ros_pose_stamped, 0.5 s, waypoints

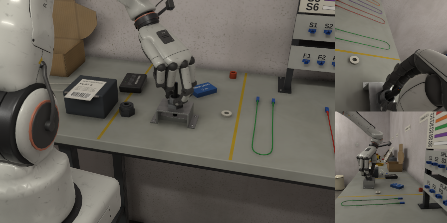R 548 -92 938, 1 -1 -100, -48 -88 0, 22, tips 21 45 176, 34 88 178, 9 88 178, -14 59 80, -31 59 73. Camera -302 -379 1418, 81 29 -51, 34 -94 0
pose: {position: {x: 0.5483, y: -0.0921, z: 0.9380}, orientation: {x: 0.969, y: -0.248, z: 0.007, w: 0.003}}
gripper: {position: 0.0219}
thumb: {thumb_x: 0.0213, thumb_y: 0.0450, thumb_z: 0.1764}
index: {index_x: 0.0340, index_y: 0.0881, index_z: 0.1782}
middle: {middle_x: 0.0086, middle_y: 0.0884, middle_z: 0.1775}
ring: {ring_x: -0.0140, ring_y: 0.0589, ring_z: 0.0804}
little: {little_x: -0.0308, little_y: 0.0590, little_z: 0.0728}

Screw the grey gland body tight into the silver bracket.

pose: {position: {x: 0.5482, y: -0.0933, z: 0.9380}, orientation: {x: 0.725, y: -0.689, z: -0.001, w: 0.002}}
gripper: {position: 0.0073}
thumb: {thumb_x: 0.0223, thumb_y: 0.0558, thumb_z: 0.1736}
index: {index_x: 0.0330, index_y: 0.0823, index_z: 0.1762}
middle: {middle_x: 0.0084, middle_y: 0.0843, middle_z: 0.1755}
ring: {ring_x: -0.0143, ring_y: 0.0616, ring_z: 0.0789}
little: {little_x: -0.0304, little_y: 0.0595, little_z: 0.0720}
